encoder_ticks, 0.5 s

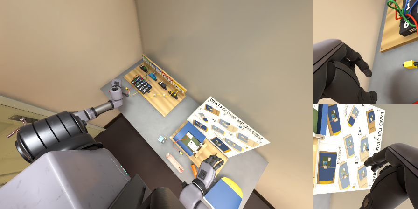R joints -40 17 137 153 31 161, 343 -267 205, 60 -62 -51, 78 60 17, 96, tips 15 -12 123, 26 105 124, 5 106 125, -16 106 122, -40 102 103. L joints -28 36 92 -28 -58 69, 288 615 86, -15 47 -87, -74 -63 -21, 15, tips 15 -26 124, 22 -67 125, 5 -44 74, -11 -40 66, -27 -38 60. Torso joints 716. Base. Head 46 69. Camera 199 40 873, 25 26 -93, 72 -70 0
1591,2246,3612,3785,2402,3878,96,15,-12,123,26,105,124,5,106,125,-16,106,122,-40,102,103,1734,2462,3091,1726,1388,2835,15,15,-26,124,22,-67,125,5,-44,74,-11,-40,66,-27,-38,60,716,0,0,2048,2570,2829

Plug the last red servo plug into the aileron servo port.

1591,2245,3612,3784,2402,3877,96,15,-12,123,26,105,124,5,106,125,-16,106,122,-40,102,103,1659,2469,3022,1623,1474,2768,14,15,-26,124,22,-68,126,5,-44,74,-12,-41,66,-27,-38,59,716,0,0,2048,2570,2829
